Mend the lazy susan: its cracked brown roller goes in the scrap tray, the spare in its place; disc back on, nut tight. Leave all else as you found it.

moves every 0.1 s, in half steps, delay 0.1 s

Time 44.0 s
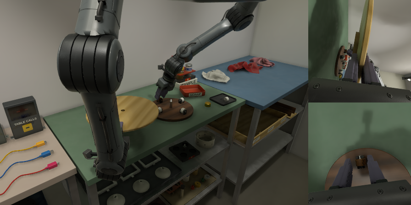C526 R508628526469591527572505569036e595521515 L469609427497500600499400500014e476524343

R500512500
hold
R500500500
hold
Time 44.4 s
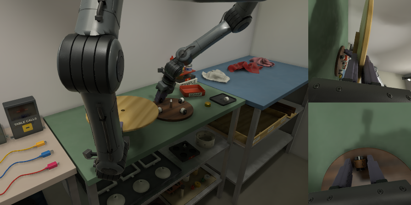C526 R507631526469591527572505569036e593523514 L469609427497500600499400500014e476524343

hold
hold
R500500502500500500485
hold
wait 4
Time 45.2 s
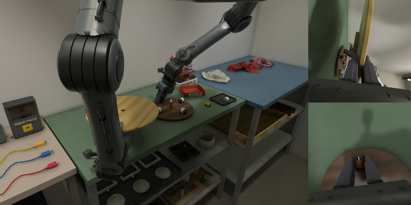C526 R508631526469591527572505569025e593523514 L469609427497500600499400500014e476524343

R500486500
R500462500500500500495
R507440507500502500500
R522426517500506500500
